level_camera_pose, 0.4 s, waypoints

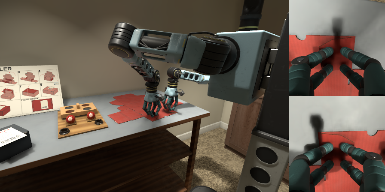R 168 356 884, -6 100 -5, -78 -8 -62, 11, tips 19 -14 131, 19 14 131, -19 14 131, -19 -14 131. L 54 356 794, 6 100 5, -79 8 -61, 11, tips 19 14 131, 19 -14 131, -19 -15 131, -19 13 131. Base. Camera 385, 1 30 95, 100 -2 0
R542589471494600495422492438011t500500500i500500500m500500500r500500500 L513589448506600505421508439011t500500500i500500500m500500500r500500500 B500500500

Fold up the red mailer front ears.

R544587472490599492422487439013t500499500i500501501m500501501r500501500 L512587447510599508422513439012m500501500
